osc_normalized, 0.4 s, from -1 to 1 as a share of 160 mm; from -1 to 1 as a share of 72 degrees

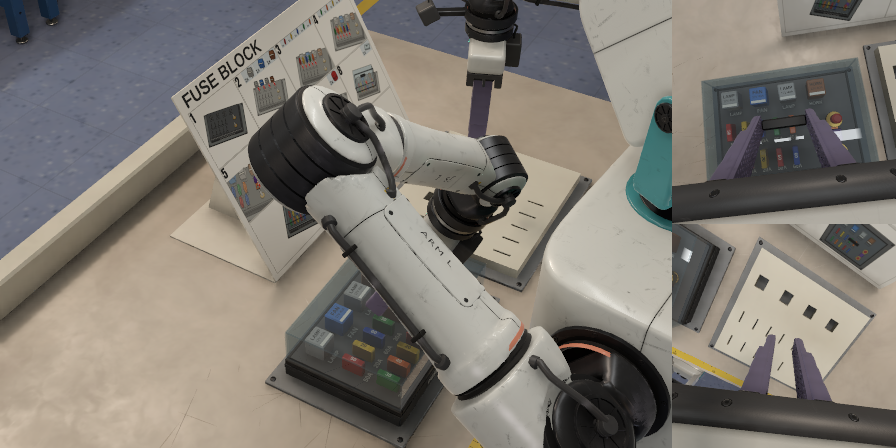R 441 -294 127, 0 0 -100, 49 -87 0, 25. L 381 0 81, 43 5 -90, 13 -99 0, 59. Base. Camera -100 726 953, 46 -59 -66, -79 -62 0

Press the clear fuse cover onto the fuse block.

[0.000, 0.000, 0.000, 0.000, 0.000, 0.000, 0.62, -0.020, 0.003, 0.088, 0.000, 0.000, 0.000, 0.23, 0.000, 0.000, 0.000]
